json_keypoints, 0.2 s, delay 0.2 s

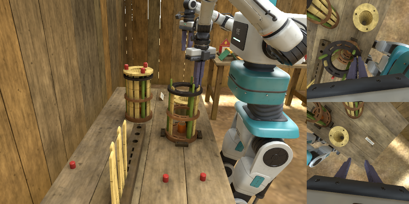R 321 -430 348, 0 0 -100, 51 -86 0, 54. L 286 -23 269, 0 -1 -100, -87 -49 0, 5. Base. Camera 419 957 608, 7 -91 -41, -100 -8 2
{"right": {"points": [320.5, -429.1, 468.5, 301.9, -397.9, 348.3, 339.6, -461.1, 348.6]}, "left": {"points": [286.0, -21.8, 388.9, 275.4, -29.2, 268.9, 297.1, -16.9, 268.8]}, "base": [0.0, 0.0, 0.000]}

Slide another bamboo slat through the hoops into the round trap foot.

{"right": {"points": [320.8, -429.0, 468.5, 302.2, -397.9, 348.3, 339.8, -461.0, 348.6]}, "left": {"points": [286.2, -21.5, 388.0, 270.7, -31.7, 268.1, 302.0, -14.1, 267.9]}, "base": [0.1, 0.0, 0.000]}
